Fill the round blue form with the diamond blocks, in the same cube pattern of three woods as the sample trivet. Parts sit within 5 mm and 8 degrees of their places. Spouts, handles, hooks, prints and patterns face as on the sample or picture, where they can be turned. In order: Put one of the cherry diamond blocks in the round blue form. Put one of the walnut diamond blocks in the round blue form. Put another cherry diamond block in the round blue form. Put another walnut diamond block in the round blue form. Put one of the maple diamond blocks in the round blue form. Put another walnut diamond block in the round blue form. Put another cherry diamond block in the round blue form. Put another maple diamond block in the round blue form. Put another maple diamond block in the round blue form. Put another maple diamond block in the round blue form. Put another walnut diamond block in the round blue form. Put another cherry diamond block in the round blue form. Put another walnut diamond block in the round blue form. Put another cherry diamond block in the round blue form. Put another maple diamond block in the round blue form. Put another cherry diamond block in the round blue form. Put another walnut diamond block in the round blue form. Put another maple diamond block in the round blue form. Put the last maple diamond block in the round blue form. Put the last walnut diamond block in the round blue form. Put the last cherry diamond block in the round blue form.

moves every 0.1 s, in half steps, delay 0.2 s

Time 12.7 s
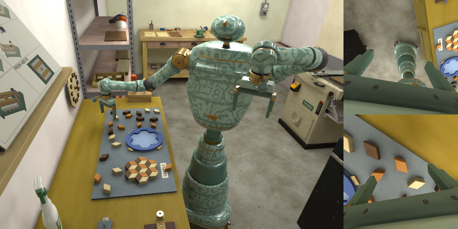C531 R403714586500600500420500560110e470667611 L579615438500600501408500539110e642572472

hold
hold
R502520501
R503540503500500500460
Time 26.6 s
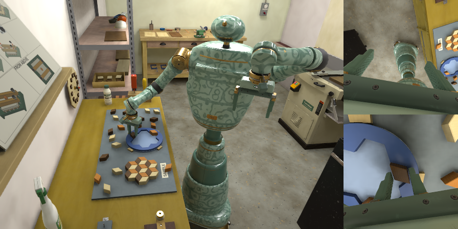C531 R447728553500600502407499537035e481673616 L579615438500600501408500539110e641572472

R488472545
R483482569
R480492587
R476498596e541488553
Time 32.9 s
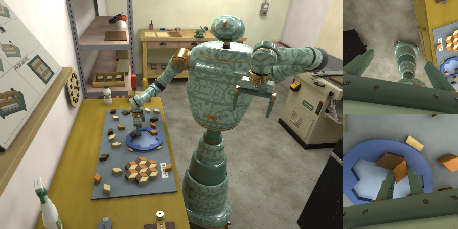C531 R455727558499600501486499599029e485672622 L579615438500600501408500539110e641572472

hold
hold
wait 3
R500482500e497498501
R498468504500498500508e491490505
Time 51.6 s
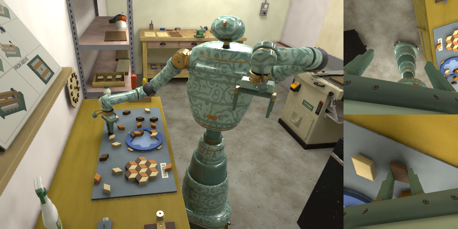C531 R409731565500600502431498572029e470671601 L579615438500600501408500539110e641572472

hold
hold
R502472501
R505444498e501498509
R516440492500496500500e503500508
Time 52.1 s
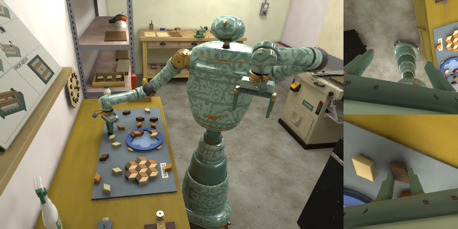C531 R409731565500600502431498572029e470671601 L579615438500600501408500539110e641572472

R531450482500490500500
R551464471500486500500
R566478460501482498500
R575488455501478498500
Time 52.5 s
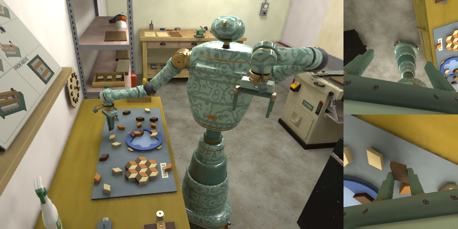C531 R412719563499600502429498570029e471671604 L579615438500600501408500539110e641572472

R578496452499476497500e522516500
R580500451499478497500e522518494
R579500450501478498500e517514494
R578502452501478498500e514512493
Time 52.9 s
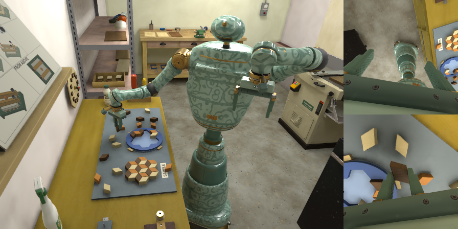C531 R427716554499600502419498558029e475673605 L579615438500600501408500539110e641572472

R572502456498478499500e515512491
R561506462498482499500e515512489
R548510472501486498500e514512486
R531514482501492498500e513510490
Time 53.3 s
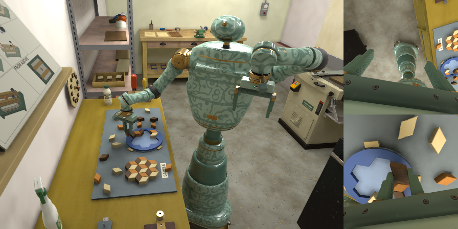C531 R443717543499600502410498544029e479676604 L579615438500600501408500539110e641572472

R515516489498496499500
hold
R502502501
hold
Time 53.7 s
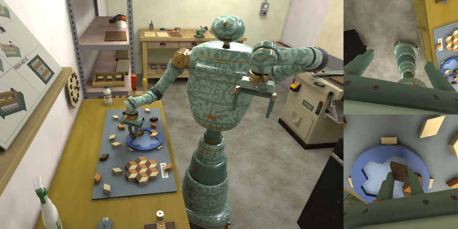C531 R451720539499600502407499538029e481678601 L579615438500600501408500539110e641572472

hold
R500508500
R499520502502500501500
R499526502
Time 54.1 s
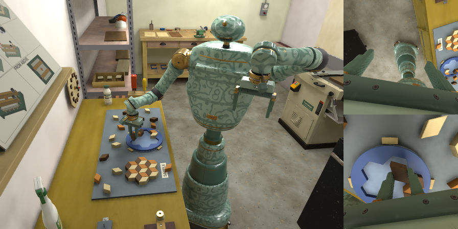C531 R451720539499600501407499538029e482679601 L579615438500600501408500539110e641572472

R500528500
R496522498
R491514494
R493508495
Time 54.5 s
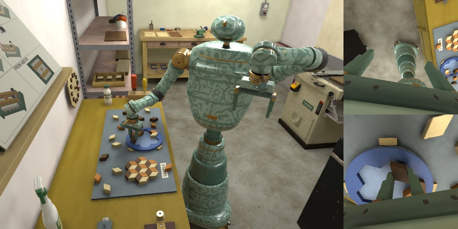C531 R451726539499600502407499538029e484680601 L579615438500600501408500539110e642572472

R498504499
R499502502
R499502502500500500510
R500500500500500500506
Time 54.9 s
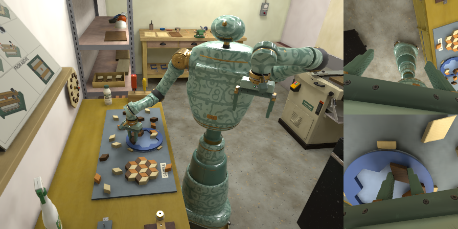C531 R450728538499600502407499538029e484680600 L579615438500600501408500539110e642572472

hold
hold
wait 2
R499484502
R498468504500502500508
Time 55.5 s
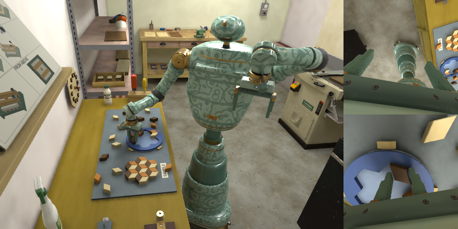C531 R450728538499600502407499538035e484680600 L579615438500600501408500539110e641572472

R491466518500512500500e494496510
R479472535500526500500e497494518
R468482552500540500500e501492530
R458492567500552500500e505492536
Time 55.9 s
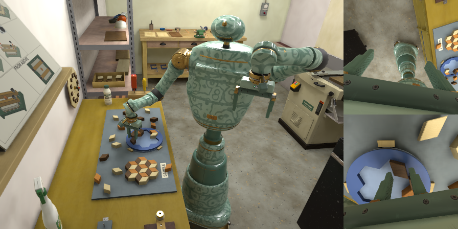C531 R449723539499600502409498541035e483679601 L579616438500600501408500539110e641572472

R455498574500560500500e506494537
R454500576500560500500e508492533
R452500576500560500500e508492527
R452500576500560500500e508494523
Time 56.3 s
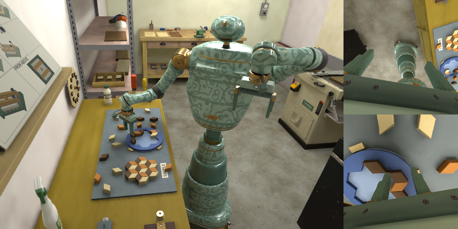C531 R440720553500600502430498571043e483678608 L579615438500600501408500539110e641572472

R455508574500558500500e508498518
R457516569502554501500e506500511
R467518554502542501500
R479514537501528503500
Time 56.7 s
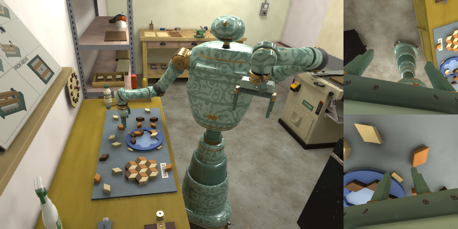C531 R430721569500600501468499595043e485677613 L579616438500600501408500539110e642572472

R489506517501514503500
R496500505
hold
hold
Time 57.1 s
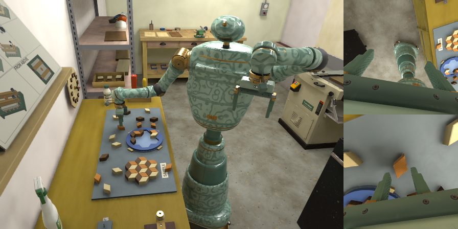C531 R425724578500600502491498600043e486677614 L579615438500600501408500539110e641572472

R502510501
R504522502
R502528501
R500526500
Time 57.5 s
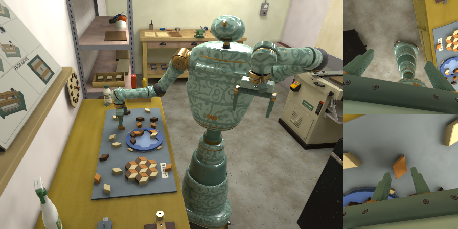C531 R425726578500600502491498600043e486677614 L579615438500600501408500539110e641572472

R500518500
R503508499500500500480
R500502500
hold
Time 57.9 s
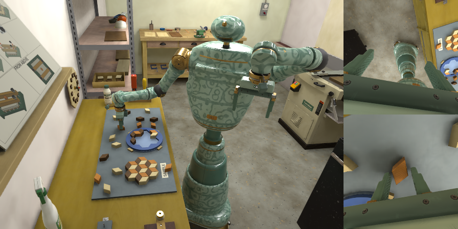C531 R425730578500600502491498600043e487678613 L579615438500600501408500539110e641572472

hold
hold
R499498502500500500492
hold
R500500500
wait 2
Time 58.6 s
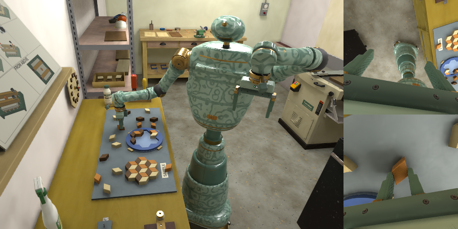C531 R425730578500600502491498600029e487678613 L579615438500600501408500539110e641572472

R502470501
R504444500
R521442496
R541450491e512498518
R562462484e526502521
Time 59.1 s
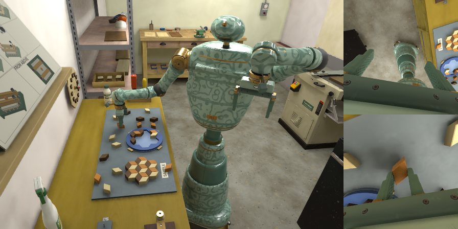C531 R425725578499600502490498600029e486677615 L579615438500600501408500539110e641572472

R580476478499498497500e533502524
R592490475501496498500e540504525
R599498475e545506523
R599502475499498497500e546506519
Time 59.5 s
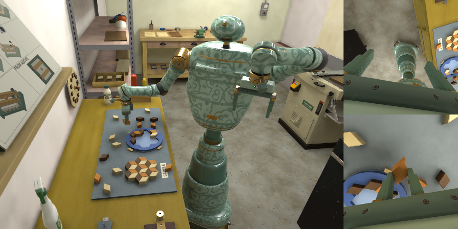C531 R437716574499600502490498599029e491677619 L579615438500600501408500539110e641572472

R594504476499498497500e544506514
R578508478e540508508
R561512484500498500500e536508502
R539514490e529508497
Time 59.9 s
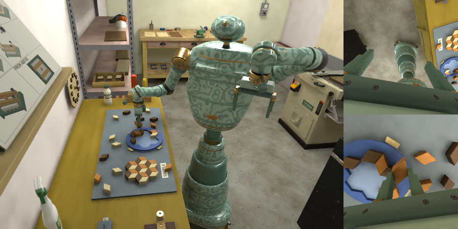C531 R458716569499600502488498599029e501678623 L579615438500600501408500539110e641572472

R519514495e522506494
R508510497499500497500
hold
hold
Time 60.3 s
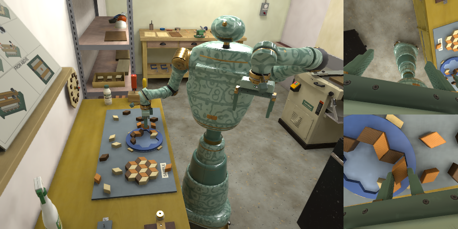C531 R467719566499600502487498599029e507680623 L579615438500600501408500539110e641572472

hold
R501500503
R501504503
R499508502
R500510500
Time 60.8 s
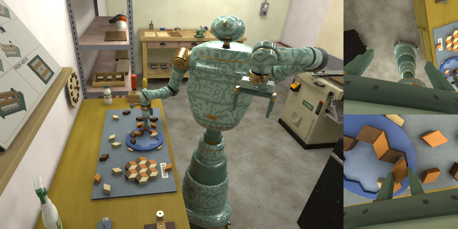C531 R467720566500600502487498599029e508680623 L579615438500600501408500539110e641572472

R500510500
R500512500
R500512500499500502500
R500510500
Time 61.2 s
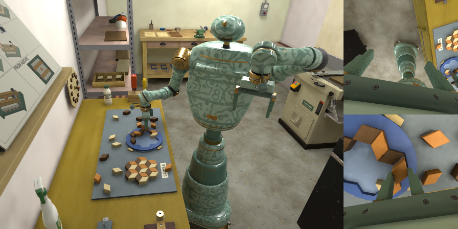C531 R467722567500600502487498599029e509680622 L579615438500600501408500539110e642572472

R502510501
R501510503
R499510502
R498510504500498500500
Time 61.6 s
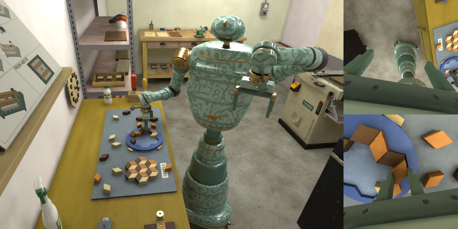C531 R467724566499600501487498599029e511681622 L579615438500600501408500539110e642572472

R498510504
R500508506500498500500
R500504504
R501502503
